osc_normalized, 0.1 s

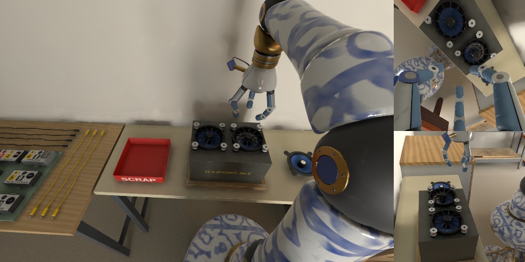R 427 15 378, 1 1 -100, 33 -95 -1, 55, tips 0 -43 147, 28 16 147, -28 16 147. Base. Camera 20 155 711, 69 4 -73, 5 -100 0

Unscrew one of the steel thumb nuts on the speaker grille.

[-0.004, -0.097, -0.055, -0.005, 0.002, -0.319, 0.43, 0.000, 0.023, -0.001, -0.007, -0.005, -0.001, 0.007, -0.005, -0.001, 0.000, 0.000, 0.000]
